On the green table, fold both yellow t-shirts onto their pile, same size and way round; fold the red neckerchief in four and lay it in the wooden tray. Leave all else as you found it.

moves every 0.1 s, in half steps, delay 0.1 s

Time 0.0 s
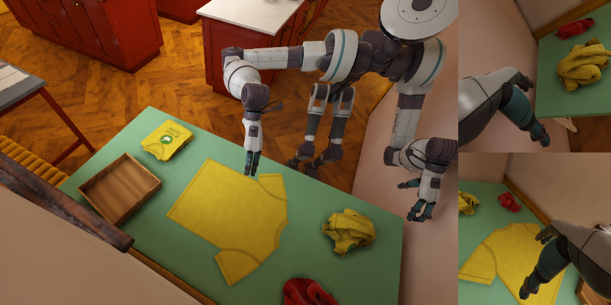C554 R527682376500600501486501401119t521486652i530630654m506630655e510658510 L691711340500600500514499599119t521514652i530370654m506370654e742744420

hold
R500492500 L500492500
R500476500e502490498 L500476500e494482501
R500456500498500500500e502476498 L500456498498500500500e490462503
R500442500e502458500 L500440498e488448503
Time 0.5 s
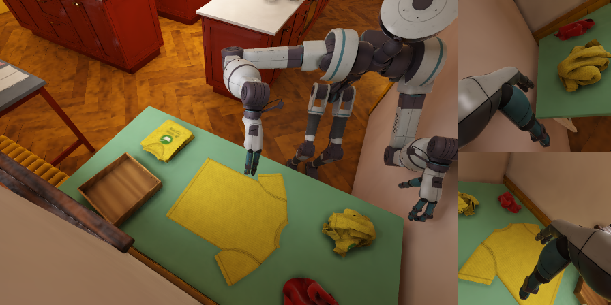C554 R527677376500600500486500401119t521486652i530630654m506630655e510656509 L691706340500600500514500599119t521514652i530370654m506370654e741740420

R500438502e500444500 L500438500e490444499
R500442500e500440502 L500444500e492446503
R500450500e500440504 L500452500e497448508
R500460500e501442506 L500458500e497452514
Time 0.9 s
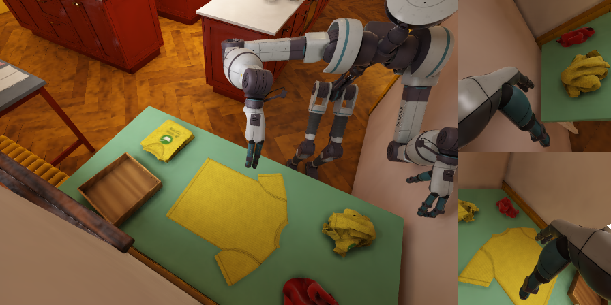C554 R527666376500600500486500401119t521486652i530630654m506630655e510644510 L691694340500600500514500599119t521514652i530370654m506370654e739729420

R500466500e501442508 L500466502e500454520
Re501454506 Le500464528
R500500500502500500500 L500502502502500500500
L500508502
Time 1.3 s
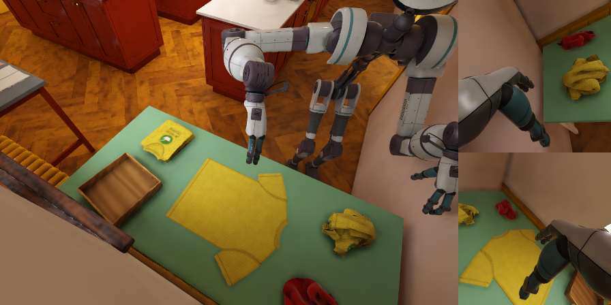C554 R527662376500600501486501401119t521486652i530630654m506630655e510634511 L691690340500600500514500599119t521514652i530370654m506370654e739722425

R500504498
hold
hold
hold
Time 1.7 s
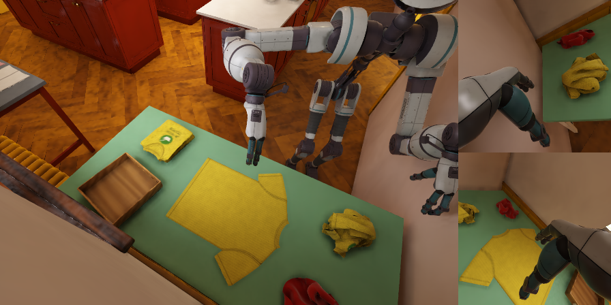C554 R527662376500600501486501401119t521486652i530630654m506630655e510634511 L691691340500600501514499599119t521514652i530370654m506370654e739722425

R500498500 B500499499
B501496497
B502491495
B503487492
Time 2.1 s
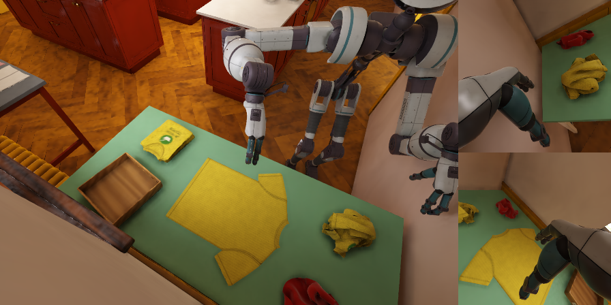C554 R525662377500600501486501401119t521486652i530630654m506630655e508634512 L689691340500600501514499599119t521514652i530370654m506370654e737722424

B504483490
B505480487
B506476486
B506473483
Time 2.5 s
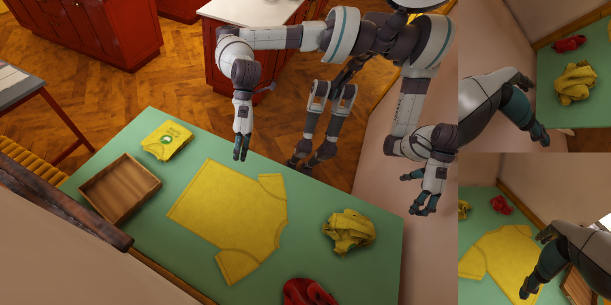C554 R512662381500600501482501402119t521486652i530630654m506630655e500634517 L675691340500600501518499598119t521514652i530370654m506370654e726722422

B507470481
B507468479
B508465478
B508463477
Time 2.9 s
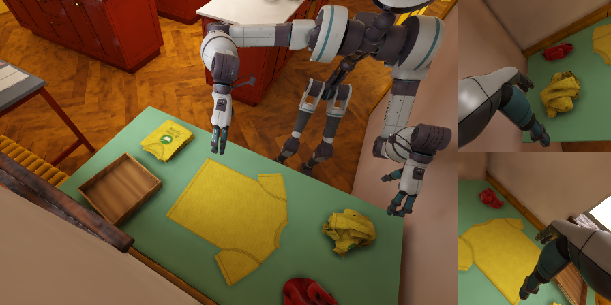C554 R492662390500600501477501403119t521486652i530630654m506630655e488634526 L652691339500600501523499597119t521514652i530370654m506370654e708722418

B509461476
B509459475
B510458474
B510458474
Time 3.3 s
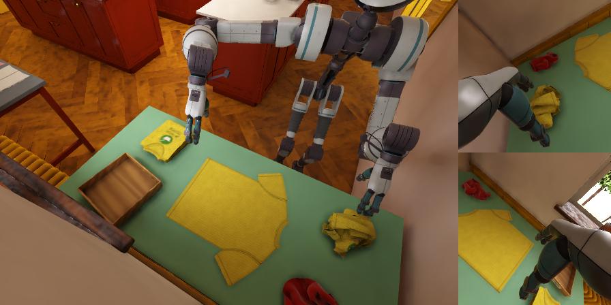C554 R468662402500600501470501405119t521486652i530630654m506630655e473634538 L624691340500600501530499595119t521514652i530370654m506370654e685722416

B509458474
B509457474
B509458473
B509459474
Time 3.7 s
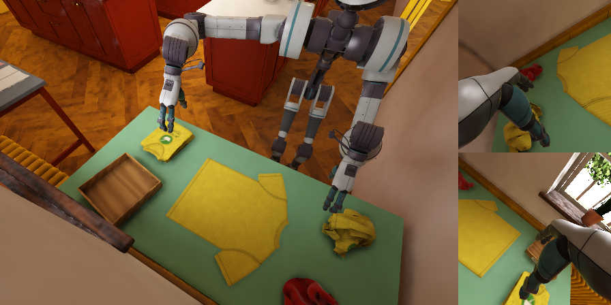C554 R443662417500600501463501407119t521486652i530630654m506630655e458634552 L594691344500600501537499593119t521514652i530370654m506370654e660722414

B509460475
B509462477
B508464477
B508466479
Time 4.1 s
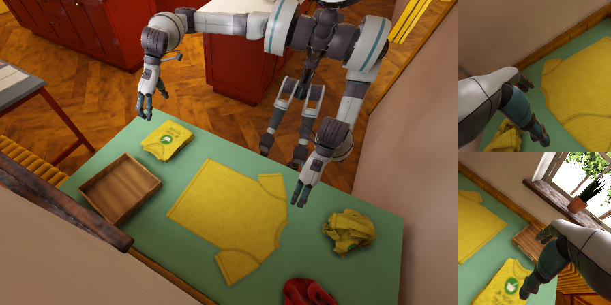C554 R421662432501600501457501410119t521486652i530630654m506630655e445634566 L567691349500600501543499590119t521514652i530370654m506370654e638722415

B507469480
B507472483
B506475484
B505478487
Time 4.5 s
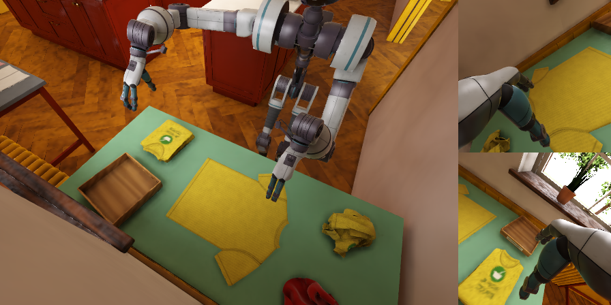C554 R405662444501600501453501412119t521486652i530630654m506630655e436634577 L547691354500600500547499588119t521514652i530370654m506370654e621722416

L502500498 B504482489
B503486491
B502490493
B501494496
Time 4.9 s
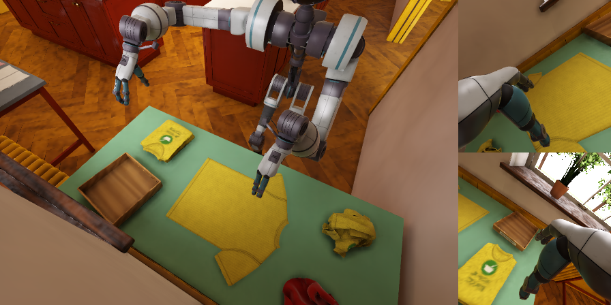C554 R397662452501600501450501413119t521486652i530630654m506630655e432634583 L537691357501600500550499587119t521514652i530370654m506370654e612722417

hold
hold
hold
hold
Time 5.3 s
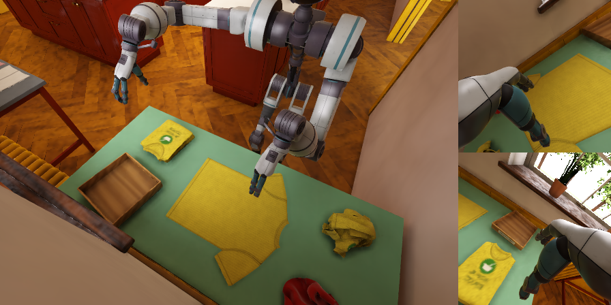C554 R397662452500600501450501413119t521486652i530630654m506630655e432634583 L536691357500600500550499587119t521514652i530370654m506370654e612722418

hold
R513506493t500501500i500499500m500499500e499524490 L507502505t500499500i500501500m500501500e514502497
R532512481t500504501i500496501m500496500e498550478 L515506511t500496501i500504501m500504500e532502495
R555522467t500507501i500493501m500492500e495556470 L526514518t500493501i500507501m500508500e555504491
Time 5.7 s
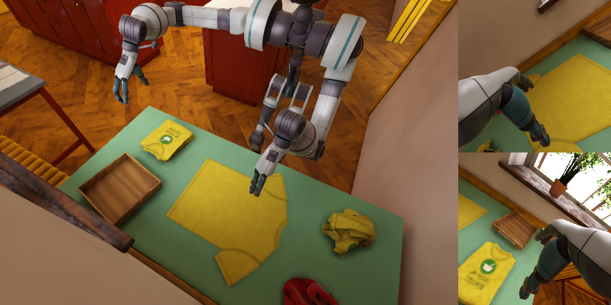C554 R400663451501600501450501413119t521488652i530628654m506629654e431639582 L537691359500600500550500587119t522512652i530372654m506371654e615722417

R571528460t500509501i500491501m500490500e495548468 L530518521t500491501i500509501m500510500e569502490
R577534457t500510500i500490500m500489500 L534522525t500490500i500510500m500511500e574504494
R577536457t500511500i500490500m500489500 L534520525t500489500i500510500m500511500e561508505
R573538459t500511500i500490500m500489500 L530520525t500489500i500510500m500511500e546514518
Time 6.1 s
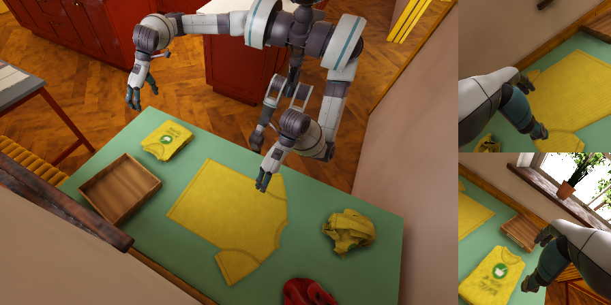C554 R414669442500600501450501413095t522500653i530615655m506616654e430649574 L544695363500600500550500587095t522500653i530385655m506384654e628723416

R573542459t500511500i500490500m500489500 L528524526t500489500i500510500m500511500
R571542460t500511500i500489500m500489500 L528524524t500489500i500511500m500511500
R571544460t500511500i500490500m500489500 L530526523t500489500i500511500m500511500
R569544462t500511500i500489500m500489500 L528526522t500489500i500511500m500511500
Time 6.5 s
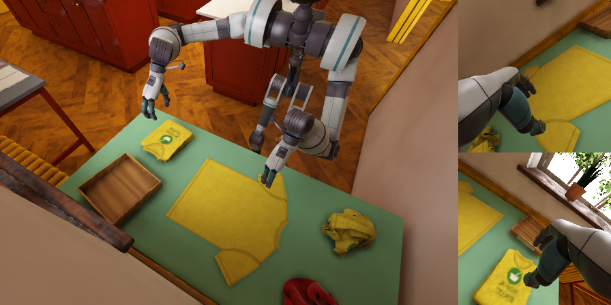C554 R428678434500600501450501413068t522513653i530602655m506602655e431660565 L549700368500600500550500587068t522487653i530398655m506398654e635727422

R569546462498498500500t500510500i500489500m500489500 L526526520t500490500i500510500m500511500
R567548462t500509500i500489500m500489500 L526526520t500491500i500511500m500511500
R565550462t500508500i500495500m500495500 L524526520t500492500i500506500m500505500
R563550462t500502500i500496500m500496500 L524528520t500498500i500504500m500504500
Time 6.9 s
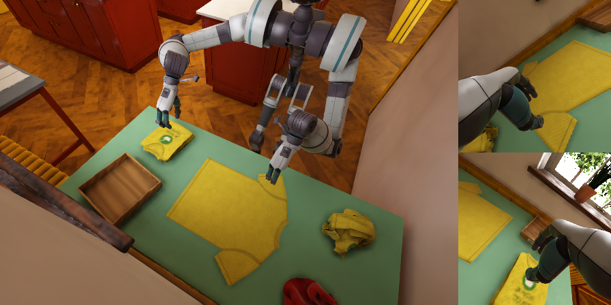C554 R442687427500600500451500413044t522525653i530590655m506589655e433670556 L555705372500600500550500587044t522475653i530411655m506411654e642730428

R563550464t500502500 L522530518500498500500t500497500
R563550464i500497500 L521530516t500499500i500503500
R561552465t500508499i500493499m500497499 L520530518t500492499i500506499m500503499
R559554467t500502500i500500499m500499500 L518532517t500498500i500500499m499500500
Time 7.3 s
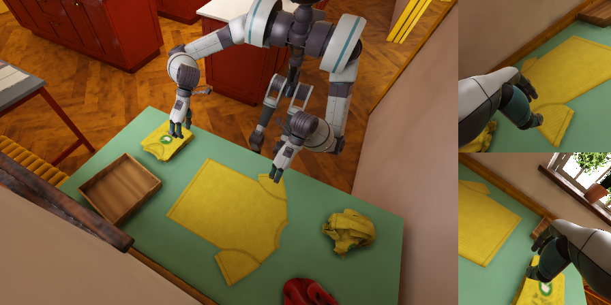C554 R454697420500600500451500413039t522528653i530586655m506587654e436681547 L559711376500600500549500587038t522472653i530414655m506413654e649732435

R559556467i500502500m500501500 L518532517i500498500m500499500
R557560467 L517534515
R555562465m500501500 L517534515
R553564467 L515536513t500501500
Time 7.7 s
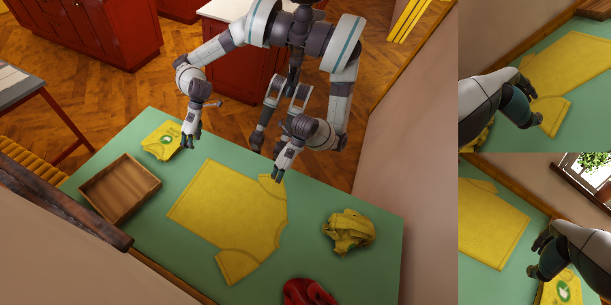C554 R466709413500600500451500413039t521529653i530588655m506588654e442691539 L562717379500600500549500587038t522471653i530412655m506412654e655734442

R553566467 L513538513
R551570467 L513540513
R548568470 L513538511
R538558475e526532482 L509532509
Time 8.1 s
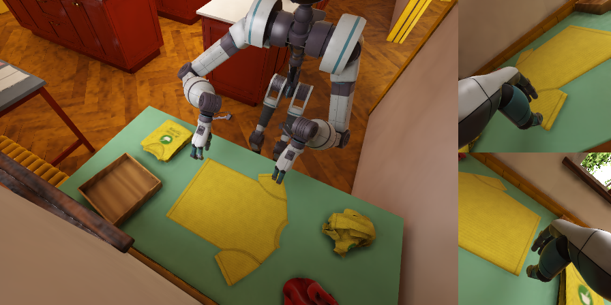C554 R476723406500600501451501413039t521528653i530588655m506588654e449701533 L565725381500600500549500587039t521472653i530412655m506412654e661735449

R528544481e517520488 L507524507
R515522491 L502512504
R506508497
hold
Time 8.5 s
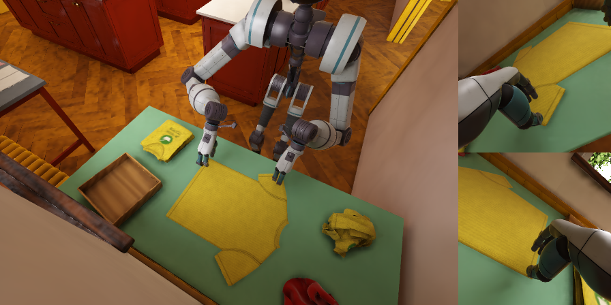C554 R480728404500600500451500413039t521528653i530588655m506588654e452703531 L566728382500600500549500587039t521472653i530412655m506412654e663735452

hold
L500502500
R498506502 L500506500
R498516504 L502516502
R497526506 L502524504498502500500
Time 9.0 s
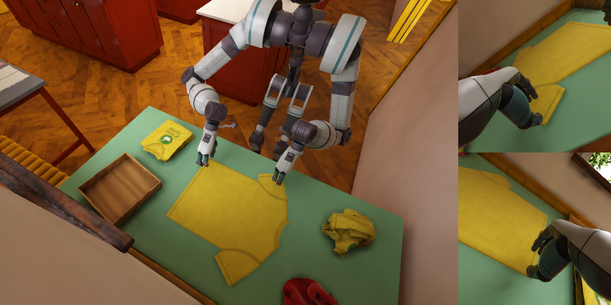C554 R480730404500600500451500413039t521528653i530588655m506588654e452704532 L566729382500600500549500587039t521472653i530412655m506412654e664735453

R499528506 L502528504
R498522504 L502522504
L502514502
R498502500498502500500
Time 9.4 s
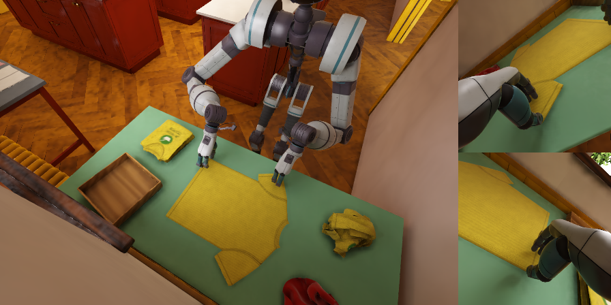C554 R479734405500600500451500413039t521528653i530588655m506588654e453704534 L566734383500600500550500587039t521472653i530412655m506412654e667735456

hold
hold
hold
R502502500 L500502500
R502506500 L500504500
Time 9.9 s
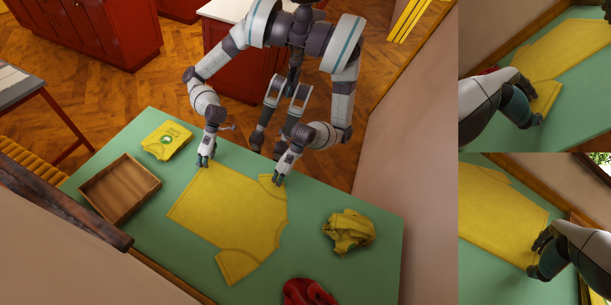C554 R479734405500600499450500413039t521528653i530588655m506588654e453705535 L566734383500600499550500587039t521472653i530412655m506412654e667735456

R500508500 L500506500
R500508500 L500506500
R500506500 L500508500
R500508500 L500508500
